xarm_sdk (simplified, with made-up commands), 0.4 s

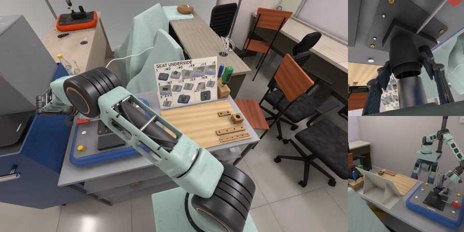R 579 356 162, 45 -45 -77, 70 71 -1, 70. Base. Camera -6 118 770, 61 -14 -78, -23 -97 0
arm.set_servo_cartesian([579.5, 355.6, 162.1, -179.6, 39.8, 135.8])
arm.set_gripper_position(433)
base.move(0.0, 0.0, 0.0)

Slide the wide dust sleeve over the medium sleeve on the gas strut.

arm.set_servo_cartesian([579.5, 355.7, 131.2, -179.9, 39.8, 135.7])
arm.set_gripper_position(382)
base.move(0.1, 0.1, 0.0)
